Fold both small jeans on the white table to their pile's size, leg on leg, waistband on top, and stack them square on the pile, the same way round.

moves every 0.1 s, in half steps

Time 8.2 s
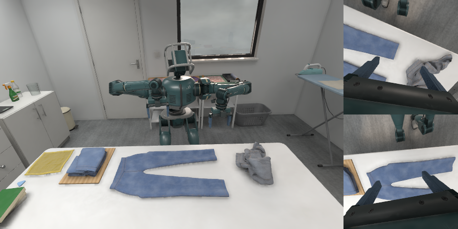C527 R475630493500600499599500512110e406588520 L571647485500600499599500513110e626602537

hold
B504498498
B515493492
B529486484
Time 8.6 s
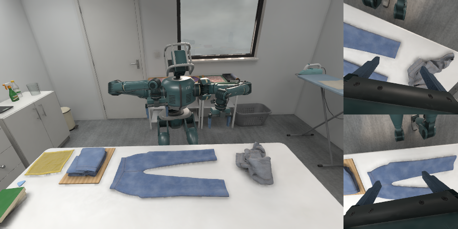C527 R473629490499600499599501511110e404588519 L569647481500600499599501511110e625602534

B541479476
B549474472
B553472470
B551474471
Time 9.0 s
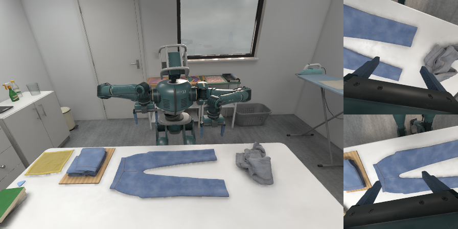C527 R456630472500600499600500503110e392588507 L551647454500600499600500503110e612602505

B544478475
B533483481
B519490489
hold
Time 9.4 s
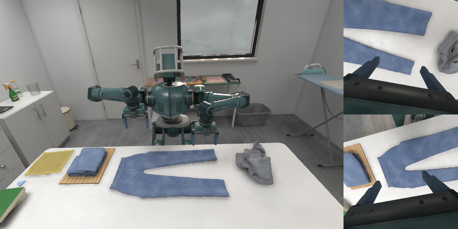C527 R445630461500600500600500498110e381588498 L539647439500600500600500498110e601602484

hold
hold
hold
hold
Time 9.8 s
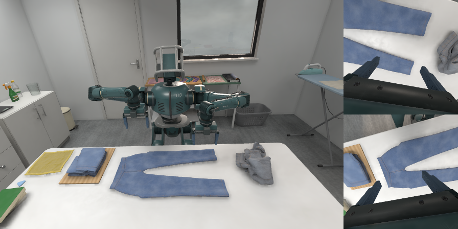C527 R446630462500600499600500498110e381588499 L540647440500600499600500499110e602602484

hold
R491522510500516500494 L512514526500516500494
R483544518500532500487 L521530551500532500487
R480554521500540500500 L526536565500540500500
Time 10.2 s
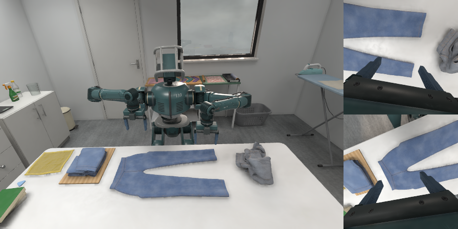C527 R444636464500600499599500484097e379590500 L543651447500600499599500484097e605604487

R482552520500540500491 L525536563500540500490
R482552520500538500500 L524536558500540500500
R482550520500538500494 L524534556502538501494
R483550518500540500500 L523534554502538501500
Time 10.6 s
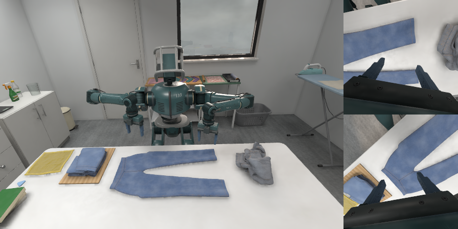C527 R440646468499600499590500457084e374595504 L548658459499600499590500457084e614609495

R483550516500540500493e482516520 L521534551500540500493
R483548516502540501500 L520536549500540500500
R485546517500538500494 L519534546501538498494
R488548515500538500500 L518534542502538499500
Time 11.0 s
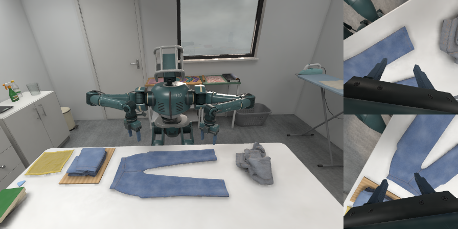C527 R436657472499600500574500433071e371599508 L552666469500600499574500433071e619613503

R488546513500538500493 L516534540502540501493
R488546513501540498500 L517534538502540501500
R488546513500540500494 L515532535500538500494
R491546512500540500500 L514532531500538500500e513504530
